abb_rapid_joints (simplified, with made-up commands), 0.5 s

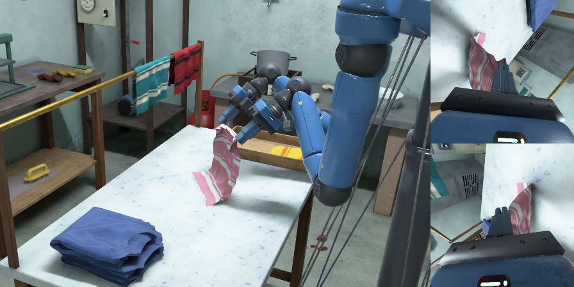R joints -10 4 128 19 -91 -111, 519 -63 197, 54 43 -72, -56 -45 -70, 2. L joints -50 -1 136 -52 -114 -31, 399 88 213, 61 39 -69, 50 49 72, 1. Torso joints 670. Base. Camera -29 1349 759, 35 -85 -39, -92 -39 5
T_ROB_R: MoveAbsJ [-10.0,3.7,127.9,19.4,-91.1,-110.8], v10, fine, tool0;
T_ROB_R: g_MoveTo 1.6;
T_ROB_L: MoveAbsJ [-49.7,-1.3,135.8,-52.1,-114.3,-30.9], v10, fine, tool0;
T_ROB_L: g_MoveTo 1.3;
Set_torso [670.5];
Set_base [0.0,0.0,0.0];

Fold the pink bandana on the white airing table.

T_ROB_R: MoveAbsJ [-8.3,0.7,129.2,18.3,-95.9,-112.6], v100, fine, tool0;
T_ROB_R: g_MoveTo 0.0;
T_ROB_L: MoveAbsJ [-49.0,-5.3,140.4,-37.2,-114.9,-21.1], v150, fine, tool0;
T_ROB_L: g_MoveTo 0.6;
Set_base [-0.1,-0.2,0.0];
